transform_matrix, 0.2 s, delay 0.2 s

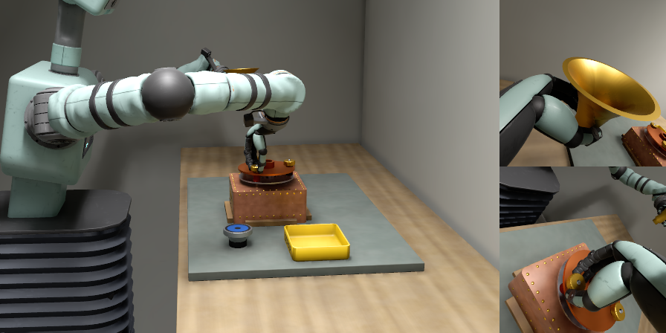R 494 -165 979, 0 0 -100, -33 94 0, 19, tips 14 24 104, 21 55 105, 5 55 105. L 499 303 1078, 0 -95 -31, -100 0 0, 28, tips 12 -18 104, 20 -59 105, 5 -60 105. Base. Camera 349 -1661 1363, 8 97 -25, 100 -9 -1
right matrix: -0.945 -0.328 -0.001 0.494 -0.328 0.945 -0.001 -0.165 0.001 0.000 -1.000 0.979; gripper: 0.019; thumb: 0.014 0.024 0.104; index: 0.021 0.055 0.105; middle: 0.005 0.055 0.105
left matrix: -0.002 -1.000 0.003 0.499 -0.309 -0.002 -0.951 0.303 0.951 -0.003 -0.309 1.078; gripper: 0.028; thumb: 0.012 -0.018 0.104; index: 0.020 -0.059 0.105; middle: 0.005 -0.060 0.105
base: 0.000 0.000 0.000

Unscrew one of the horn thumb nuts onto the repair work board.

right matrix: -0.293 -0.956 0.004 0.494 -0.956 0.293 -0.003 -0.164 0.002 -0.005 -1.000 0.980; gripper: 0.003; thumb: 0.013 0.040 0.099; index: 0.019 0.045 0.102; middle: 0.005 0.048 0.102
left matrix: -0.003 -1.000 0.002 0.498 -0.310 -0.001 -0.951 0.303 0.951 -0.003 -0.310 1.078; gripper: 0.014; thumb: 0.014 -0.032 0.101; index: 0.020 -0.051 0.104; middle: 0.004 -0.054 0.104
